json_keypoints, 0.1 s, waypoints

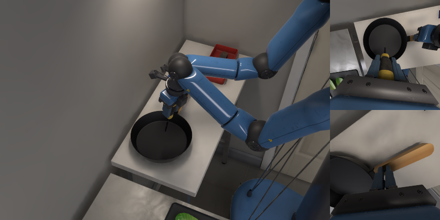R 539 -169 62, 0 0 -100, -56 -83 0, 9. L 547 9 222, 16 -7 -99, -60 -80 -3, 30. Camera 429 885 1279, 10 -64 -77, -99 -13 -2
{"right": {"points": [538.9, -168.8, 181.5, 546.8, -156.9, 61.5, 530.6, -181.2, 61.5]}, "left": {"points": [528.8, 17.4, 340.0, 532.6, -11.4, 220.9, 562.2, 28.5, 222.6]}}

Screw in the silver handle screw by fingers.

{"right": {"points": [539.7, -168.8, 180.3, 551.2, -165.9, 60.2, 526.6, -172.1, 60.4]}, "left": {"points": [529.1, 17.7, 340.1, 535.8, -7.2, 221.3, 559.6, 24.9, 222.6]}}
